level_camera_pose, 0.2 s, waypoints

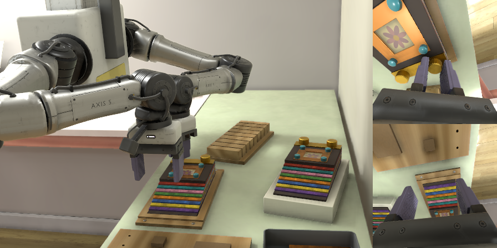R -80 379 876, 0 100 0, -97 0 23, 70. L -48 450 1164, 0 100 0, -66 0 75, 24. Base. Camera 524, -2 30 95, 100 6 0
R480595469500600500403500523070 L488613541500600500434500575024 B500500500

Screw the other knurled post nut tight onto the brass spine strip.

L488613541500600500469500595000
